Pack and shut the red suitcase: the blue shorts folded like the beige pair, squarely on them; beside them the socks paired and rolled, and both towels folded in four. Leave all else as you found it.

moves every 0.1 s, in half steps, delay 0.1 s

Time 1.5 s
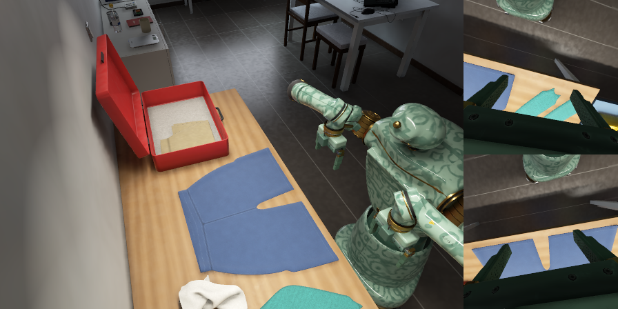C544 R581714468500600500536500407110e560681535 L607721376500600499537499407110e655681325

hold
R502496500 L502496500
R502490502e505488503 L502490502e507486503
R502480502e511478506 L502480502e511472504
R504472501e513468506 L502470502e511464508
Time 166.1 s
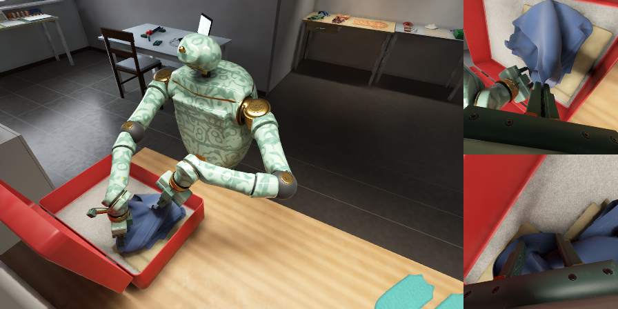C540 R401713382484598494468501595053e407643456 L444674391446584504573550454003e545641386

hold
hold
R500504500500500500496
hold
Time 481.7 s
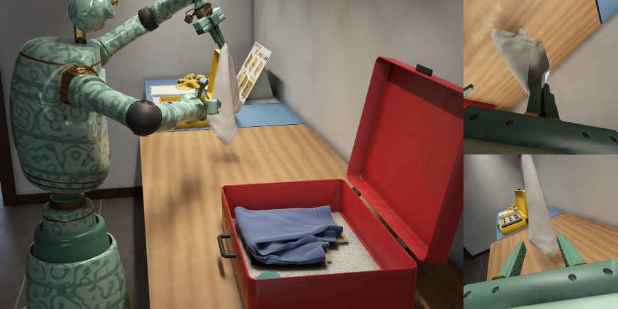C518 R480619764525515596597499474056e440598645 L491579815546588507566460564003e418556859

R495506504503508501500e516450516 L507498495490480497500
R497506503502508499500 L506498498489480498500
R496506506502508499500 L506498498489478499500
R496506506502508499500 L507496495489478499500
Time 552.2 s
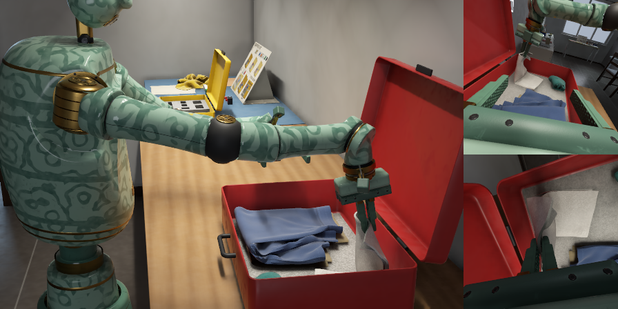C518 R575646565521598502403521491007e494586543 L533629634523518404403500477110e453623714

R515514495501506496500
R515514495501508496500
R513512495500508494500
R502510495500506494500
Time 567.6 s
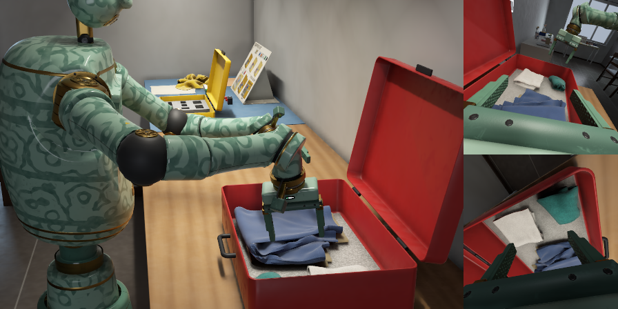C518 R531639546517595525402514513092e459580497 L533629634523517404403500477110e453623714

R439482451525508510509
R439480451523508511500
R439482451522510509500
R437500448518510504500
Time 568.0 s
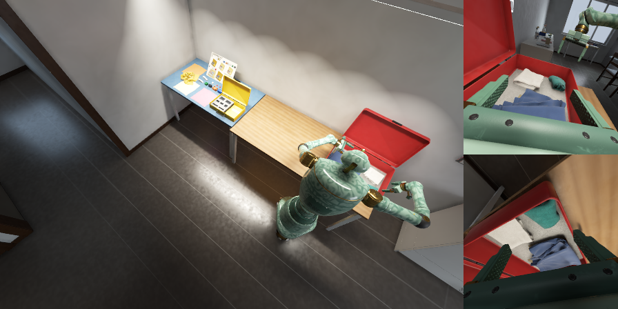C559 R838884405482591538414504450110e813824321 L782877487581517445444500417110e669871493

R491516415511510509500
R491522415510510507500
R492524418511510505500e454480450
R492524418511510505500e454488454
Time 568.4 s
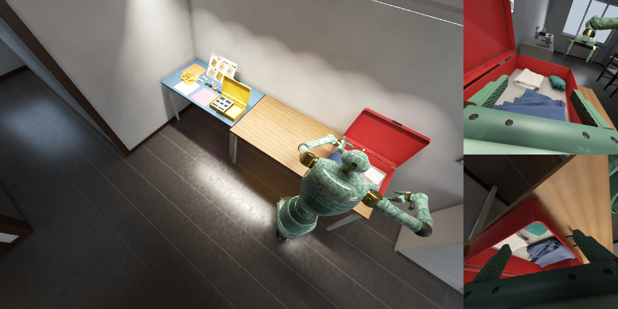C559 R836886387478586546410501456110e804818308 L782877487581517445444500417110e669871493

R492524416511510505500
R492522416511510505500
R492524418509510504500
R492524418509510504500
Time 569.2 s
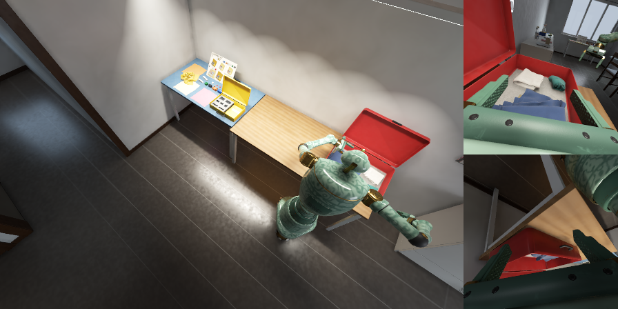C559 R834897351482576562404501471110e787816293 L782877487581518445444500417110e669871493

R483560458e484552491
R483568469500500500500e488552497
R483568469e486558498 Le498508506
R483566469e480564500
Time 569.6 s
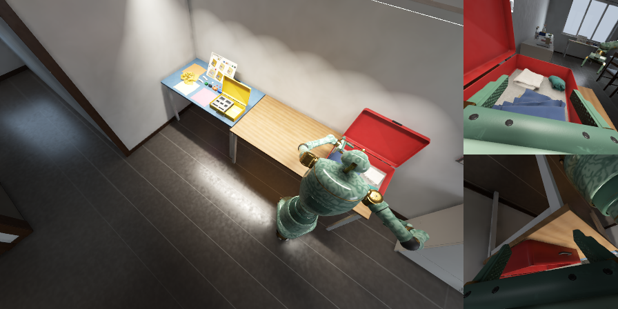C559 R831909340482574565404501473110e782828291 L782877487581518445444500417110e669871493

R483566469e485564504
R483570469e485560509
R487564470e476574511
R492538483e475558509
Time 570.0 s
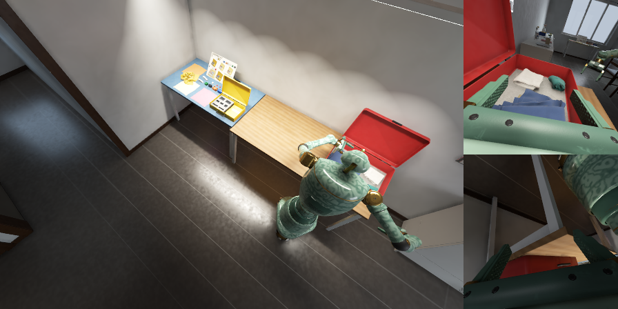C559 R828924333482574565404500473110e778841292 L781877487581518445444500417110e669871493

hold
hold
hold
R507474509494496498500e496488494 L486494507509500510500
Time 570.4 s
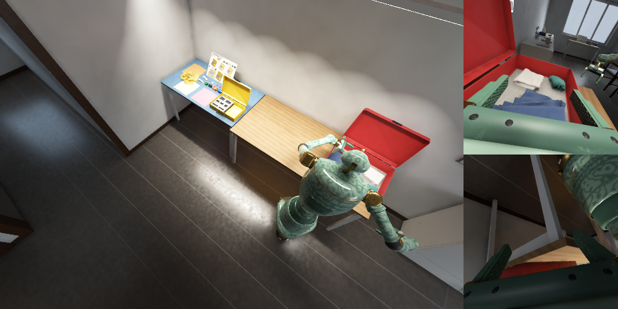C559 R826929331482574564404500473110e775849293 L782877487581518445444500417110e669871493

R510448517491492496500 L475486513515502522500
R510436522488490497500 L469482517519502526500
R512436523490490498500 L467484516519502526500
R513438521491490496500 L470484515519504526500
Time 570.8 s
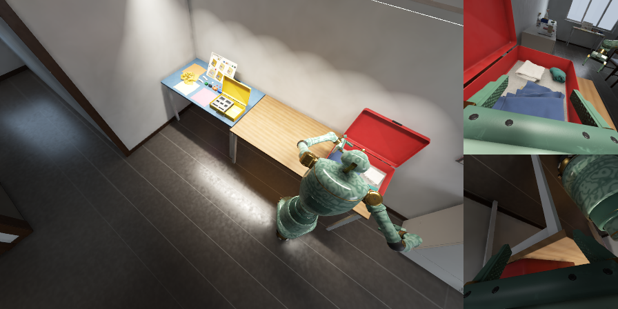C559 R828920334481578559405501468110e776843291 L777875490578533447443500418110e665864499

R513436521491490496500 L468484514519504528500
R512436523491490496500 L467482516519502528500
R512436523491490496500 L466482518519502528500
R513438521490490498500e514474502 L466484518519502526500
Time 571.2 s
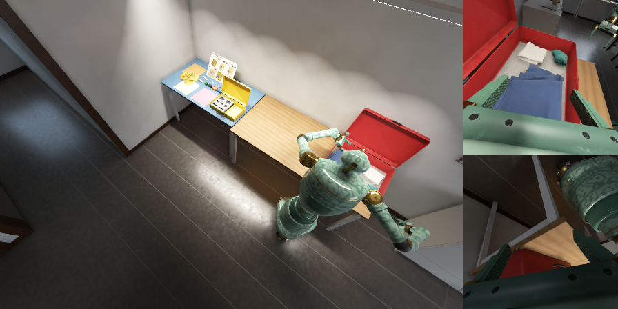C559 R831906339479583552408501462110e778834289 L770872493569554452442500418110e662852506

R514442523489490495500e516480503 L467484516519504526500
R512454538492488488500 L466488518518506523500
R509470550494484482500 L463494519518508519500
R510478557496480479500 L461498520516510518500
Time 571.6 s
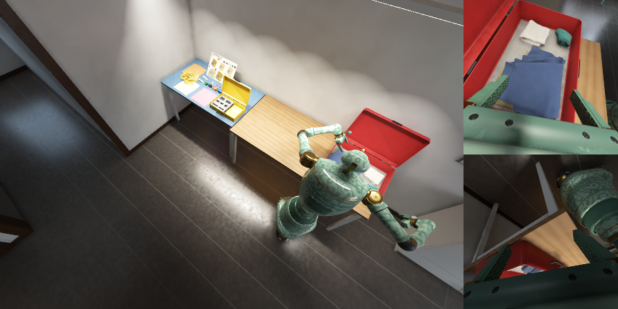C559 R834894345480588544411503455110e781829290 L763868497556572459440500420110e662841510

R510478557495480476500 L461498520516510518500
R511478555495480476500 L463498519517510516500
R511478555495482476500 L463496519517508516500
R512478558497482477500e525500517 L461496520516508518500
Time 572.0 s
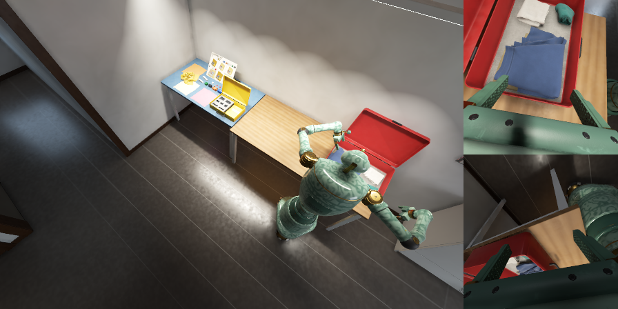C559 R836889357489592538420515442110e785828292 L755868502543583465435502424110e660835512

R512478558497480477500e527502518 L461496520516510518500
R512476558494480478500e531498520 L463496519516510518500e499480502
R511476555494482478500 L462498518516508518500
R512476558495482476500 L461496520517508516500
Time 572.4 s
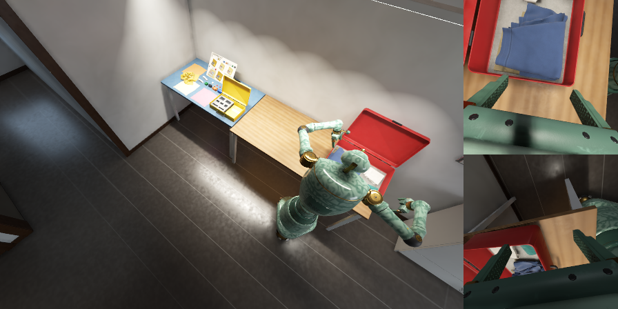C559 R838884370500594534433525430110e791828296 L746867506530592473430502429110e659830513

R512476558495482476500 L462494523517510516500
R510476557495480476500 L460496522516510518500
R512476558497480477500 L463496521516510518500
R512476558497482477500 L463496521516508518500
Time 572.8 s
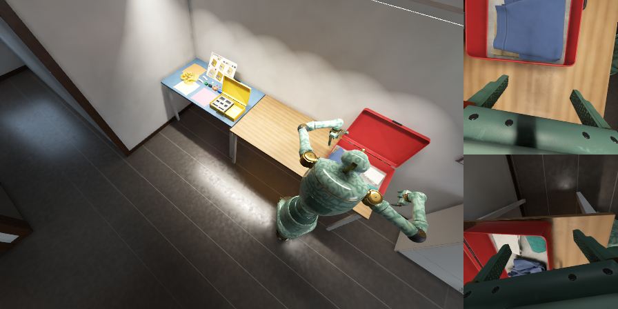C559 R841879382512594531448532421110e799825302 L738867511517597483425502434110e658825513

R510476557497482477500 L463494521517508516500
R508478558499480476500 L460490528520510515500
R503478558504480476500 L460488537522512514500
R499476558506480476500 L461486540523512512500
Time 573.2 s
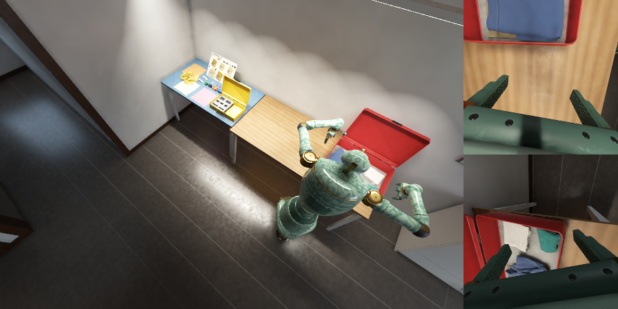C559 R843874395524592531466538414110e805822309 L730865516504600496420501440110e656820514

R499476558508480477500 L461486540521512511500
R499478558508480477500 L461486540521512511500
R500478556508480477500 L461486540521512511500e480494500
R499476558508478475500 L461486540523512512500e480498500
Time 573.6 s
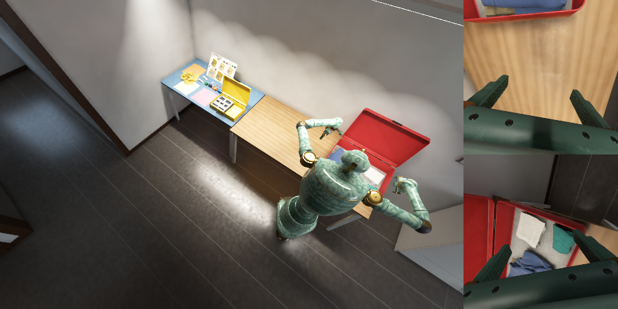C559 R843870408534585540487546412110e810821315 L721862525496599512415503448110e652817514

R499476558508478475500 L461486540523512512500
R499476558507480475500 L463484541523512512500
R499476558506480476500 L463484541523512512500
R498476560508480477500 L463484541521512511500
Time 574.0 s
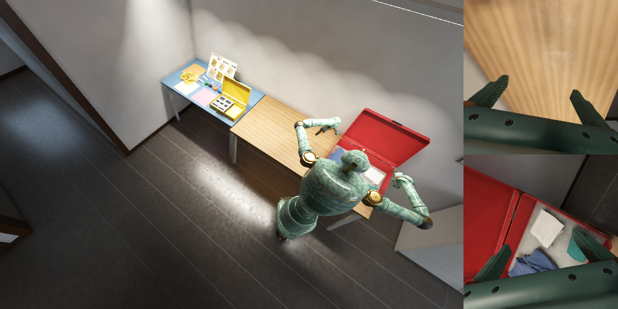C559 R843865421542576550510551414110e813820321 L713859533489595529410503456110e648816514

R498476560508480477500e517488531 L463484541521512511500
R497474558508480477500e514486532 L464484539523512512500
R498474556507480475500 L464482539523510512500
R500474546505488474500 L467482536520510509500
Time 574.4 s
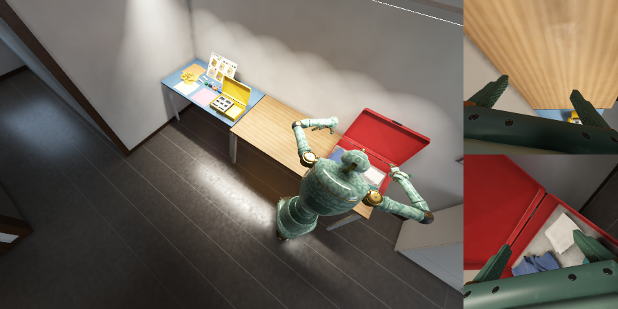C559 R842859434546566560531551420110e817817328 L705856542484588545406501465110e642816513

R500474535502496470500 L470480535518510503500
R500470530501498468500 L472480534518508503500
R500468530501498468500 L473478532518508503500
R501470529502500470500 L476478531518510503500
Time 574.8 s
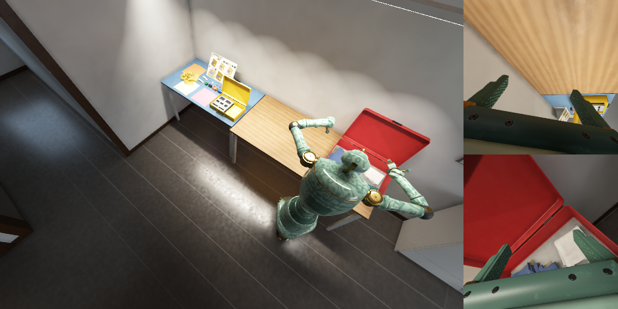C559 R842854442555554564546544423110e820816336 L698852550484580558404501472110e636817512

R499472528502500470500 L476480531518510503500e470514494
R499470528501498468500 L475480533518508503500e468516493
R498470530501498468500 L473478532516508503500e471512492
R498470530502500470500 L474476530519508502500
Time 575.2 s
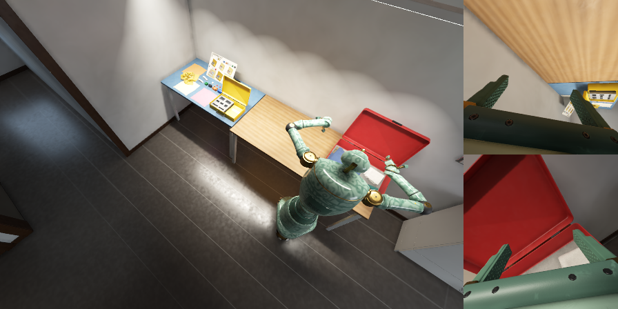C559 R842848449565540565556533424110e821816343 L693848557486571569402501479110e630820511

R498470530500500470500 L473478532519510502500
R498470530501500468500 L475478533518510503500
R498470530501500468500 L476478531518510503500
R499470528500498470500 L476478531518508503500
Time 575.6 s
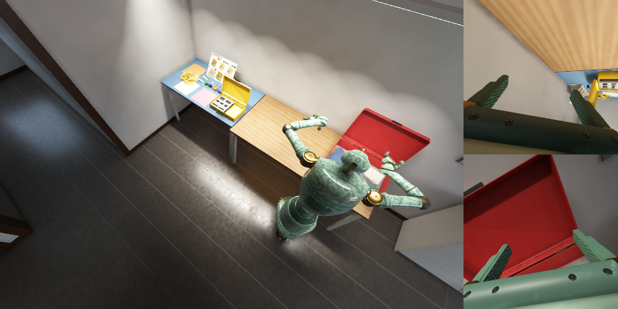C559 R841841455573523565562520424110e823816352 L687843564490562578401502486110e623821508

R497470527500498470500 L474478530518508503500
R496470529502498470500e501496533 L474478530518510503500
R494472528501500472500e501494533 L477478527516510503500
R497482516502500481500 L485486515511506500500
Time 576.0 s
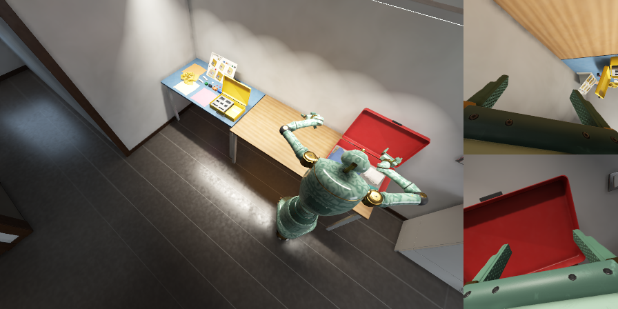C559 R841835462575506566565505425110e823816359 L682838570494551586400500493110e616822506

L494494504
hold
hold
hold
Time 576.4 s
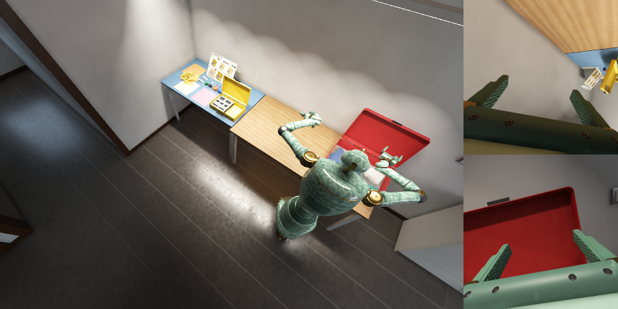C559 R841833464576499566566500424110e823816362 L680837572496547588400500495110e614822504

hold
L500500500
L501502498
hold
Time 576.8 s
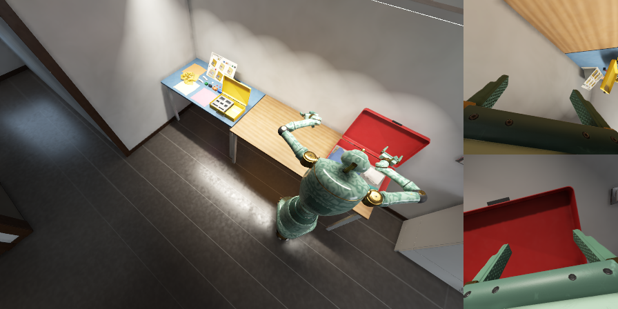C559 R841833464576499566566500424110e823816362 L680837572496547588400500495110e614822504

hold
R498498499 L500498500
hold
B499501502
B498505510
B496510520
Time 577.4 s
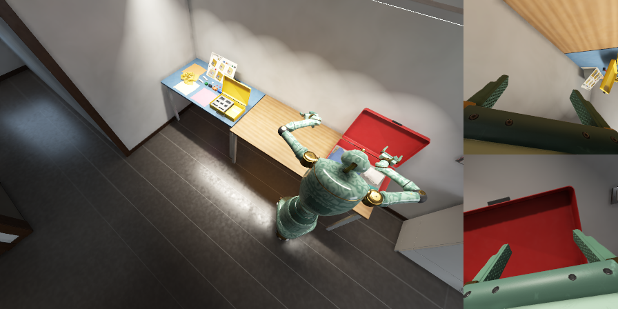C559 R840833465575500566566501425110e823816362 L679837572495547588400500495110e613822504

B493516531
B489522542
B487527551
B485531558
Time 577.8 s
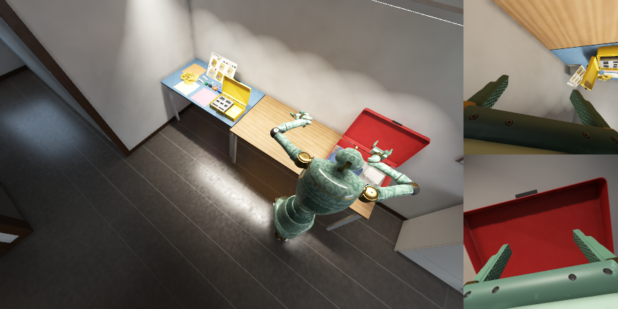C559 R822833482568500574574501432110e817816376 L651837572486547587401500484110e596822499

B483534565
B481537572
B480539576
B479541579
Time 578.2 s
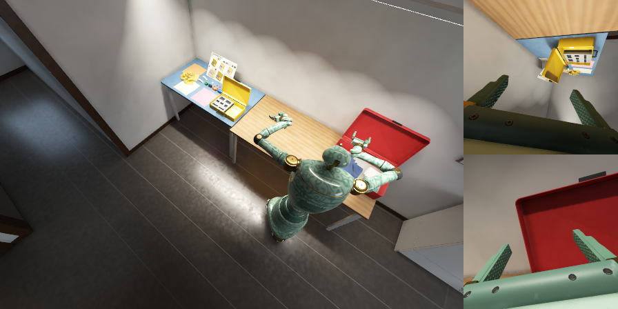C559 R784833510552500586586501448110e801816403 L598837564469547583406500465110e560822482

B479541580
B479541579
B480541578
B481538574
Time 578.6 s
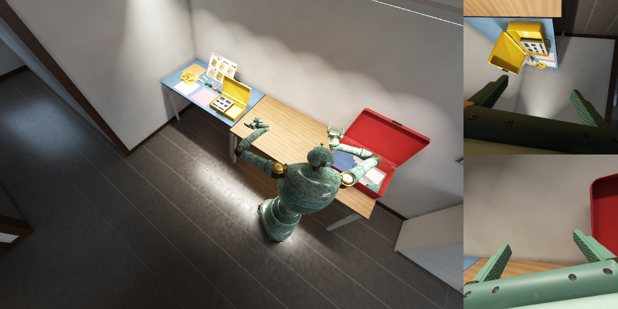C559 R732833532530500595595500470110e774816433 L538837541450547573417500444110e522822452

B482535569
B484533563
B486529555
B488524546
